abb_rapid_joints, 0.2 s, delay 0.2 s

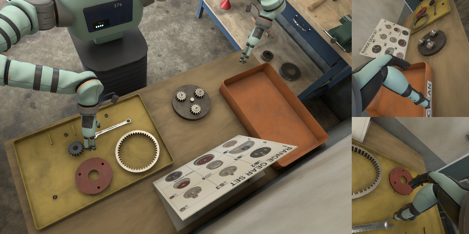R joints 112 68 -105 121 92 -94 144, 503 -225 110, 0 0 -100, 82 -57 0, 70, tips 12 -3 105, 20 80 106, 6 81 105. L joints 59 112 -57 95 161 -70 -40, 437 461 177, 0 0 -100, -64 77 -1, 81, tips 13 10 103, 18 -89 104, 3 -90 105. Torso joints 224. Base. Camera 833 -184 890, -32 29 -90, 47 88 12
T_ROB_R: MoveAbsJ [111.5,68.1,-105.2,120.9,92.2,-93.9,144.2], vmax, fine, tool0;
T_ROB_R: g_MoveTo 70.5;
T_ROB_R: Set_thumb [12.5,-2.6,104.6];
T_ROB_R: Set_index [20.1,80.5,105.6];
T_ROB_R: Set_middle [5.6,80.5,105.5];
T_ROB_L: MoveAbsJ [58.6,111.8,-57.2,94.8,160.8,-70.4,-40.2], vmax, fine, tool0;
T_ROB_L: g_MoveTo 80.6;
T_ROB_L: Set_thumb [12.7,10.3,103.3];
T_ROB_L: Set_index [17.8,-89.0,104.3];
T_ROB_L: Set_middle [3.4,-89.5,105.2];
Set_torso [223.7];
Set_base [0.0,0.0,0.0];

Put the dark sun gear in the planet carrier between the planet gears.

T_ROB_R: MoveAbsJ [108.2,81.5,-106.9,125.4,87.3,-91.8,140.0], vmax, fine, tool0;
T_ROB_R: g_MoveTo 70.3;
T_ROB_R: Set_thumb [12.6,-3.1,104.7];
T_ROB_R: Set_index [20.7,80.3,105.4];
T_ROB_R: Set_middle [5.7,80.7,105.5];
T_ROB_L: MoveAbsJ [58.6,111.6,-57.2,94.6,160.6,-70.5,-40.1], vmax, fine, tool0;
